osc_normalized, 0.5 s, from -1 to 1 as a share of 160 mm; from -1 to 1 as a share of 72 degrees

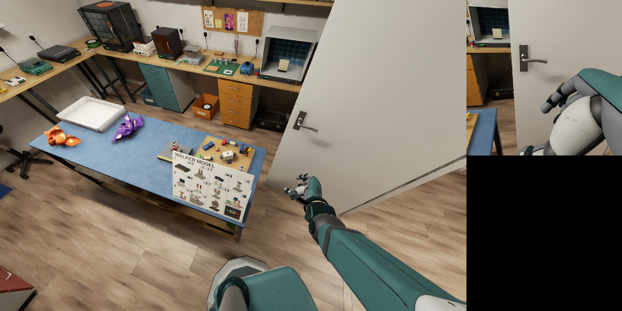R 233 437 1142, -23 57 -79, 89 46 7, 34, tips 15 13 124, 15 81 125, 6 43 74. Base. Head 77 55. Camera -42 243 1684, 13 56 -82, 98 -22 0

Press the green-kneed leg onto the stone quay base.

[0.005, -0.004, -0.004, 0.000, 0.000, 0.000, 0.28, 0.000, 0.000, 0.000, 0.000, 0.000, 0.000, 0.000, 0.000, 0.000, 0.338, 0.019, 0.087, 0.000, 0.000]
